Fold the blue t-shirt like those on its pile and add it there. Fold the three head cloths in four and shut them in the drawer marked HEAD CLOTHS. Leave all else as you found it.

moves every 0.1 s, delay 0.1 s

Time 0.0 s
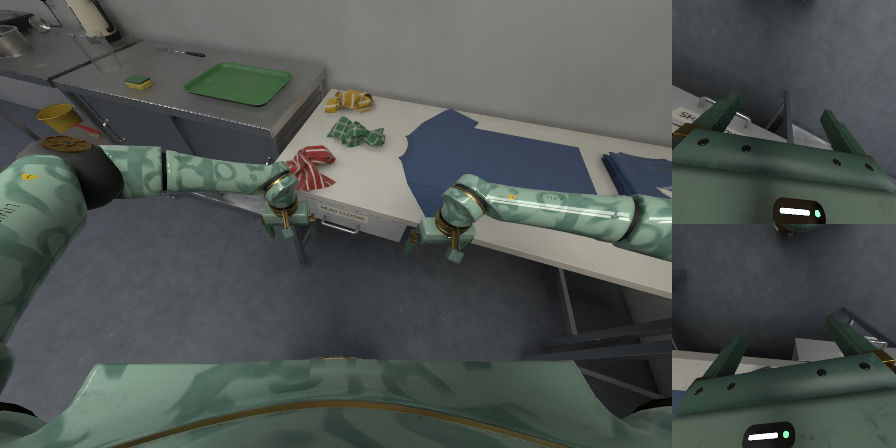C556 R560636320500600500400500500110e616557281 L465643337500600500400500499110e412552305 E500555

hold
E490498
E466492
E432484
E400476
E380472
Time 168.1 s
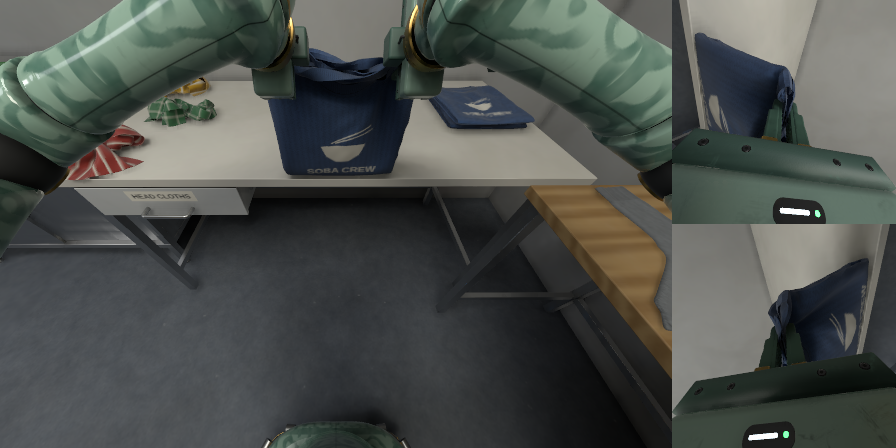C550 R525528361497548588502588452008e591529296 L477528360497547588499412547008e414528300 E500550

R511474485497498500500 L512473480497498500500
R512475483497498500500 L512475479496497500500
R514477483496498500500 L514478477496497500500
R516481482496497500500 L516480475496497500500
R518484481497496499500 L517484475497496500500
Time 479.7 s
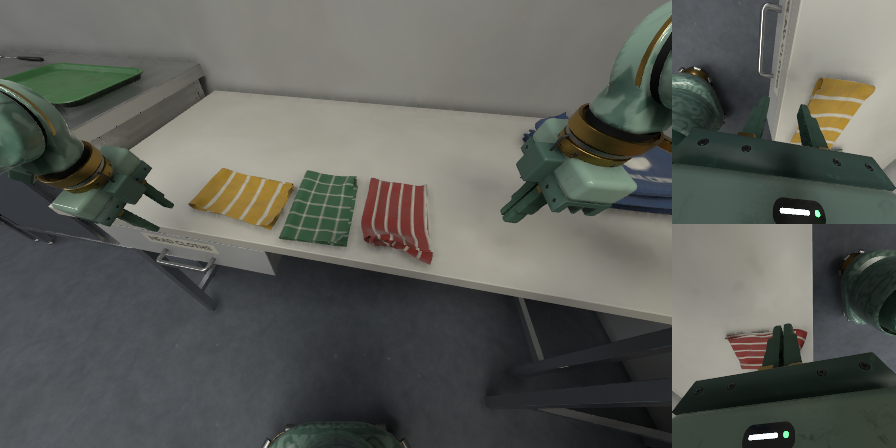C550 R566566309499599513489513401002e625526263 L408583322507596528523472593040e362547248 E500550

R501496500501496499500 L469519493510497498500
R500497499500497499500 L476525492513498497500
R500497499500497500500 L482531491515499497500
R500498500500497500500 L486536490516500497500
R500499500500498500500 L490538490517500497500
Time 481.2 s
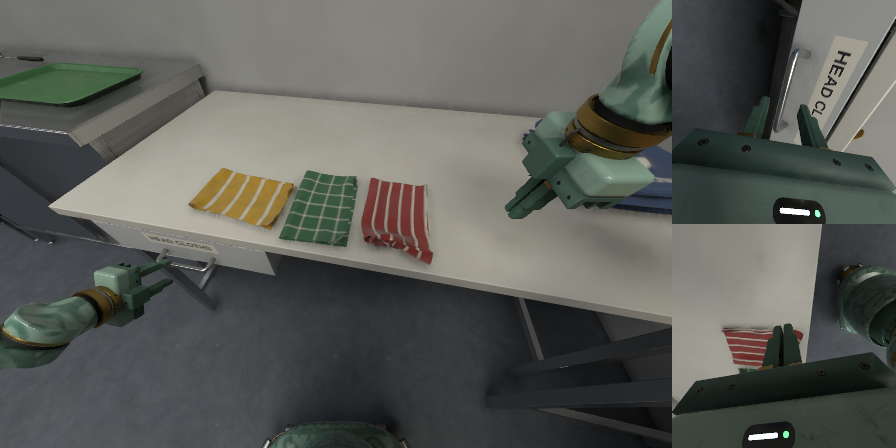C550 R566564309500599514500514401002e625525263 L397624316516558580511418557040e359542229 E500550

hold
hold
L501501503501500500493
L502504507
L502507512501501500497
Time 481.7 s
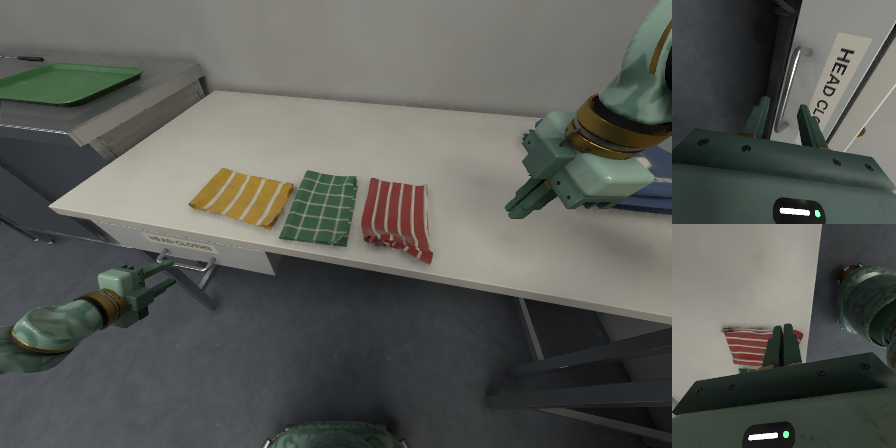C550 R566564309500599514500514401002e625525263 L397624317516557581511418556033e359544230 E500550

L503509515501501500500
L503510516502500500500
L503509515502500500500
L503507512
L502505508501500500500e503506511
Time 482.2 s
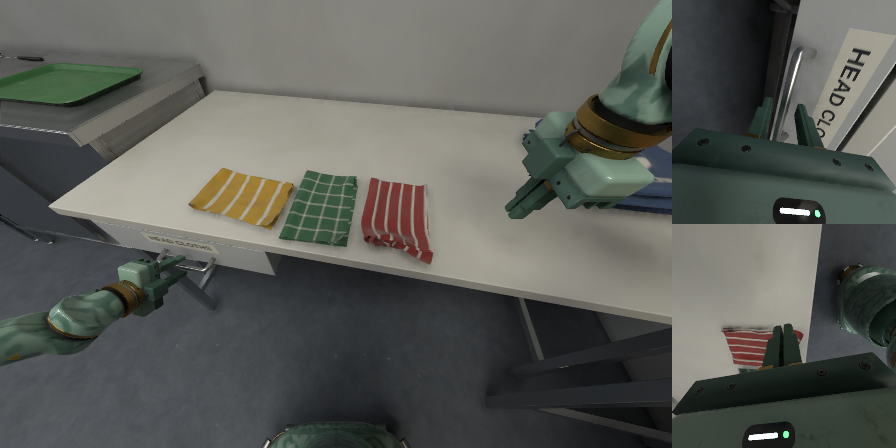C550 R566564309500599514500514401002e625525263 L399629325517555582512416554032e360550237 E500550

L501502504
hold
L500500500
hold
L500499500500500500468
hold
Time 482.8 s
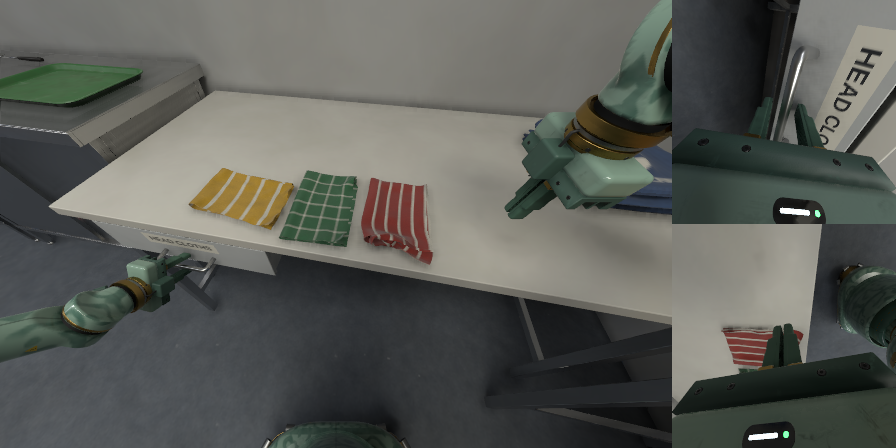C550 R566564309500599514500514401002e625526263 L399631327517554582512416553032e361550239 E500550

hold
hold
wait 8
L499498499
L499498497
L499498494
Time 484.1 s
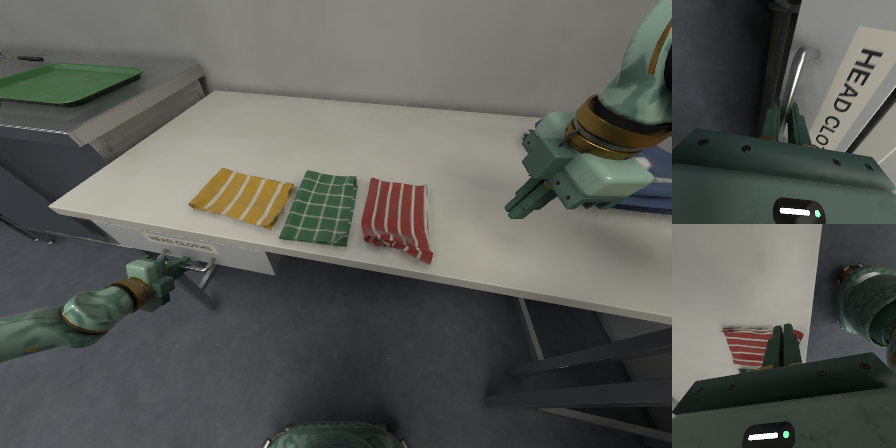C550 R566564309500599514500514401002e625525263 L399631326517554582511416553012e361550238 E500550

L498498492
L498498492
L498498493
L498498494
hold
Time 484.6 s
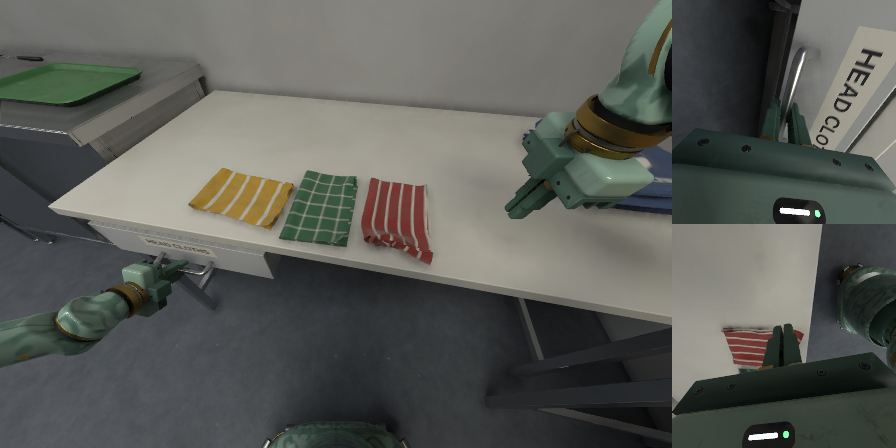C550 R566564309500599514500514401002e625525263 L399631323517554582511416553012e360549237 E500550

hold
hold
L499498495
L498498491
L497498485
L496498481
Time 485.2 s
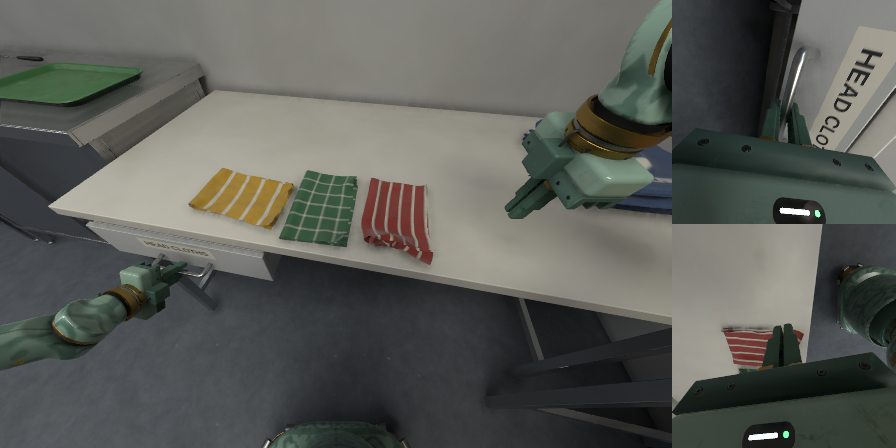C550 R566564309500599514500514401002e625526263 L398631321517554582511416553012e360548235 E500550

L495498477
L494499475
L494499474
L494499473
L494499473
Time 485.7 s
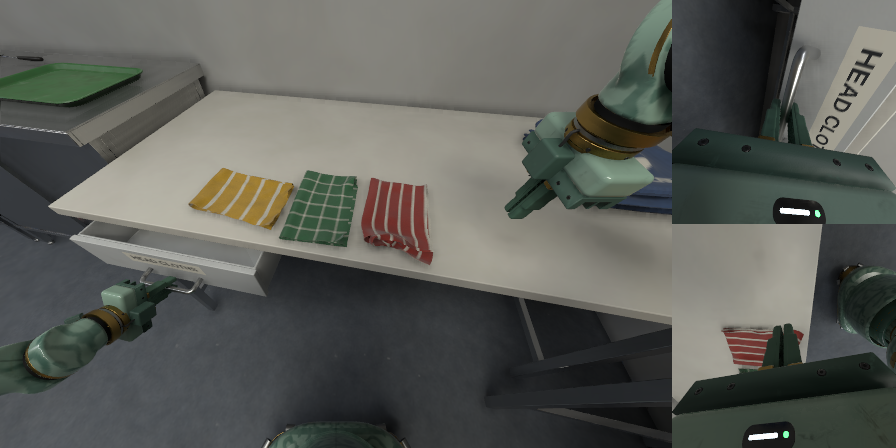C550 R566564309500599514500514401002e625526263 L396631309518554582510416553012e359543228 E500550

L494499473
L494499473
L494499474
L494499474
L494499473
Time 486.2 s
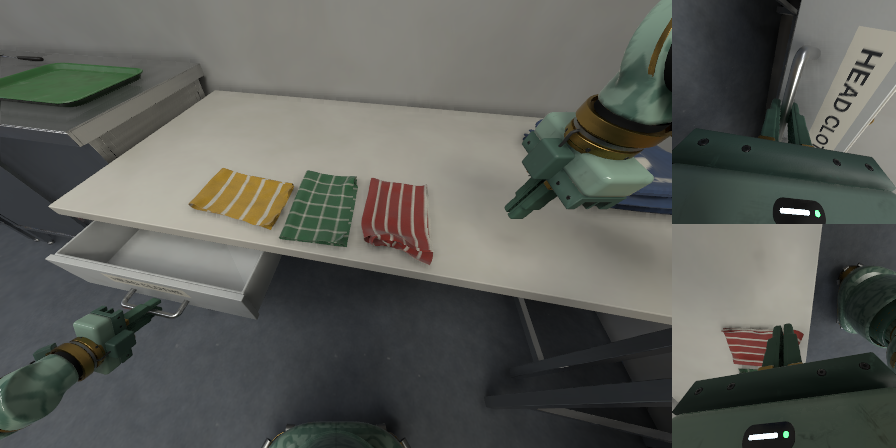C550 R566564309500599514500514401002e625526263 L393631296518554582510416553012e359538223 E500550

L494499473
L494499474
L494499475
L495499477
L495498479
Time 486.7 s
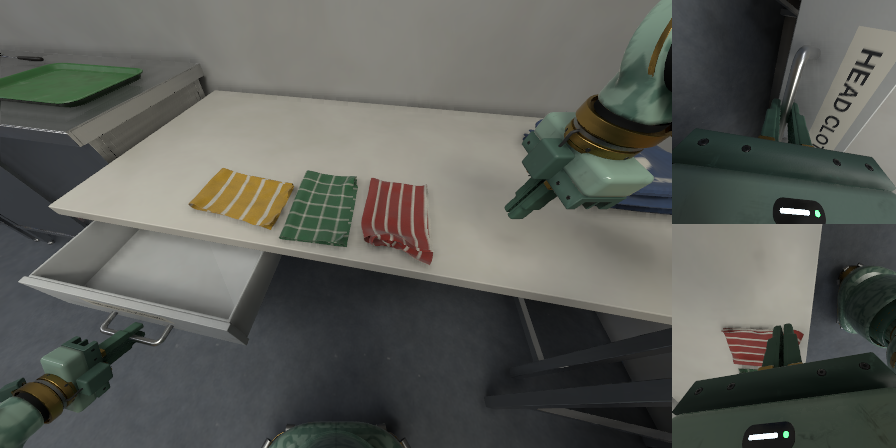C550 R566564309500599514500514401002e625526263 L390631283518554582510416553012e359534220 E500550

L496498483
R501499499 L497498487
hold
hold
hold
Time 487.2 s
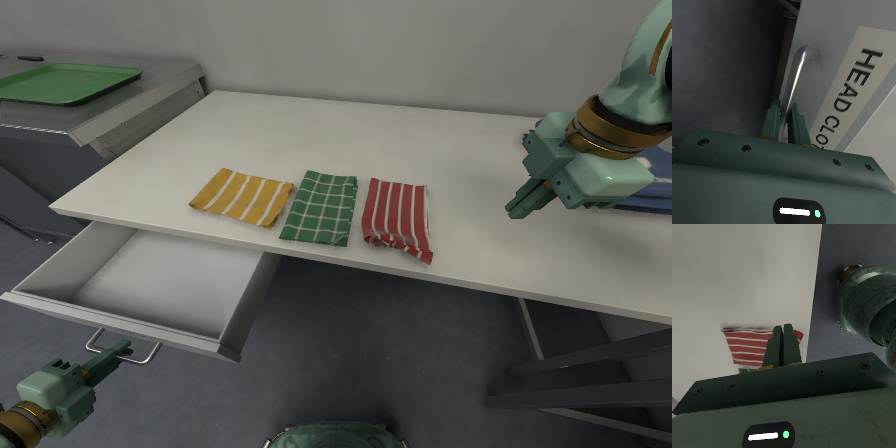C550 R566564309500599514500514401002e625526263 L389631277517554582510416553012e359533219 E500550

L499498498
L498498495
L498498493
L498498492
L498498492
L498498492
